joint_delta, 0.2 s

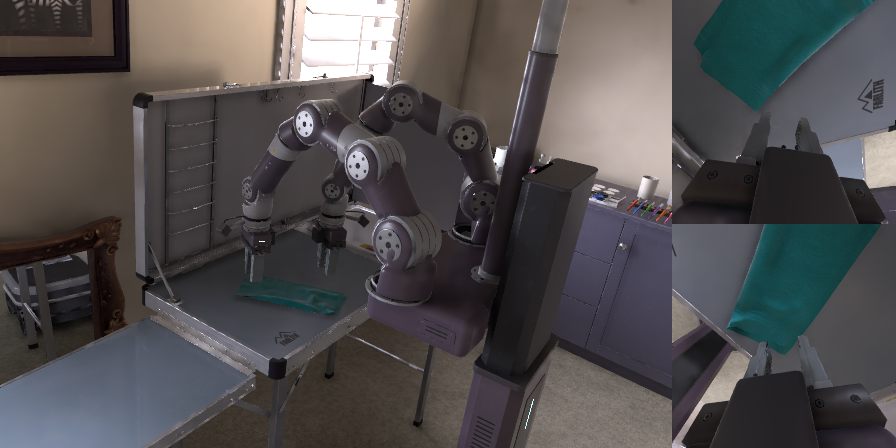R joints -23 25 34 98 1 23 -39, 392 -49 882, 0 0 -100, 88 -48 -1, 38. L joints -9 39 23 83 0 35 -111, 497 121 884, 0 0 -100, -87 50 0, 36. Torso joints 724. Base. Camera -388 1137 1580, 50 -78 -37, -81 -58 11

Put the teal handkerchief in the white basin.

R519518489476494519406503 L499484509520501490577505 B500500500
